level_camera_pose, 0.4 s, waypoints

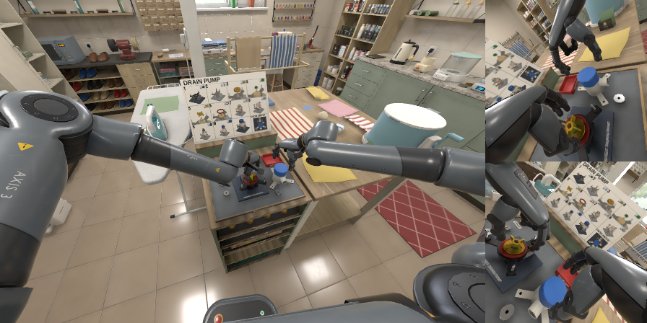R 172 487 478, -1 100 0, -54 0 84, 72, tips 17 3 124, 28 91 125, 6 91 125, -13 40 67. L 35 513 436, 0 100 0, -45 0 -90, 52, tips 17 -12 124, 27 -81 125, 6 -81 125, -13 -40 66. Base. Head -6 46. Camera 619, 0 71 70, 100 0 0
R543622370499600500446500584072t500500500i500500500m500500500r500500500 L509628359500600500455500410052t500500500i500500500m500500500r500500500 B500500500 E500500

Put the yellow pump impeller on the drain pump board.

Ri500501500 L509629359500600500455500410051t500498500m500502500 E499500
